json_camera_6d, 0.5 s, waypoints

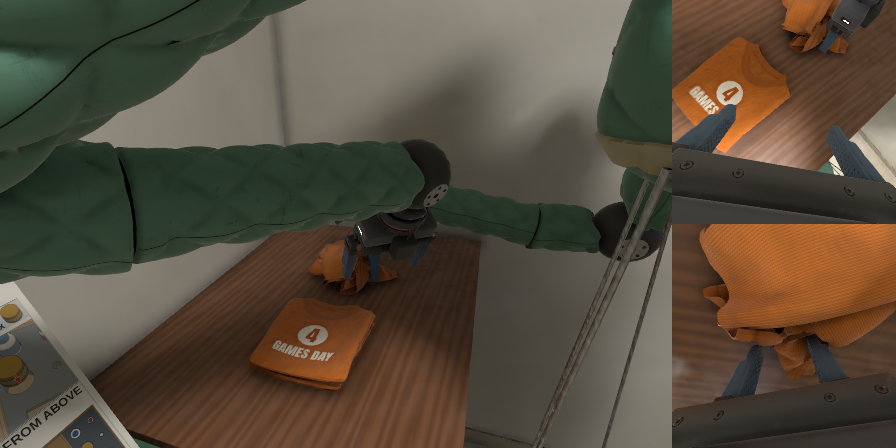R 91 111 970, 3 93 37, 1 -37 93, 54. L 76 67 669, -12 63 77, 95 -14 27, 110. Base. Camera 501, -4 -93 -38
{"right": {"position": [0.091, 0.111, 0.970], "rotation": [-0.999, 0.023, 0.025, 0.014, -0.375, 0.927], "gripper": 0.054}, "left": {"position": [0.076, 0.067, 0.669], "rotation": [-0.278, -0.766, 0.579, 0.953, -0.145, 0.266], "gripper": 0.110}, "base": [0.000, 0.000, 0.000]}

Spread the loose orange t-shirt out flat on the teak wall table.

{"right": {"position": [0.092, 0.124, 0.974], "rotation": [-0.999, 0.021, 0.024, 0.014, -0.374, 0.927], "gripper": 0.054}, "left": {"position": [0.076, 0.067, 0.669], "rotation": [-0.279, -0.766, 0.579, 0.953, -0.145, 0.266], "gripper": 0.110}, "base": [0.000, 0.000, 0.000]}
